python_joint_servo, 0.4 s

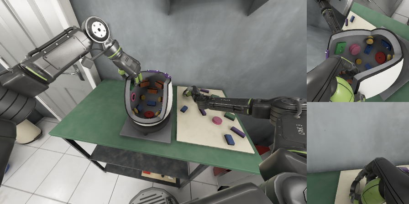R joints 83 63 -111 90 -7 -39 155, 640 -402 37, 69 26 -67, 61 -72 34, 15, tips 15 26 124, 15 67 125, 6 45 63, -10 43 56, -22 42 51. L joints 99 14 -72 70 104 -84 -67, 533 -22 248, 42 2 -91, 45 86 22, 26, tips 9 -20 123, 23 -61 125, 6 -61 125, -10 -43 56, -22 -41 51. Torso joints 437. Base. Camera 104 -21 507, 71 -18 -68, -24 -97 0
right.servo_j([1.445, 1.102, -1.945, 1.573, -0.119, -0.688, 2.701])
right.gripper.move(0.015)
right.move_thumb(0.015, 0.026, 0.124)
right.move_index(0.015, 0.067, 0.125)
right.move_middle(0.006, 0.045, 0.063)
right.move_ring(-0.010, 0.043, 0.056)
right.move_little(-0.022, 0.042, 0.051)
left.servo_j([1.731, 0.245, -1.258, 1.229, 1.821, -1.461, -1.170])
left.gripper.move(0.026)
left.move_thumb(0.009, -0.020, 0.123)
left.move_index(0.023, -0.061, 0.125)
left.move_middle(0.006, -0.061, 0.125)
left.move_ring(-0.010, -0.043, 0.056)
left.move_little(-0.022, -0.041, 0.051)
torso.move(0.437)
base.move(0.000, 0.000, 0.000)

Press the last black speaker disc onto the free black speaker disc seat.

right.servo_j([1.428, 1.097, -1.944, 1.563, -0.140, -0.685, 2.724])
right.gripper.move(0.000)
right.move_thumb(0.016, 0.034, 0.122)
right.move_index(0.017, 0.058, 0.123)
right.move_middle(0.006, 0.045, 0.062)
right.move_little(-0.021, 0.041, 0.052)
left.servo_j([1.729, 0.237, -1.261, 1.226, 1.821, -1.463, -1.178])
left.gripper.move(0.011)
left.move_thumb(0.018, -0.076, 0.095)
left.move_index(0.019, -0.034, 0.112)
left.move_middle(0.005, -0.038, 0.111)
left.move_ring(-0.011, -0.042, 0.056)
left.move_little(-0.021, -0.041, 0.052)
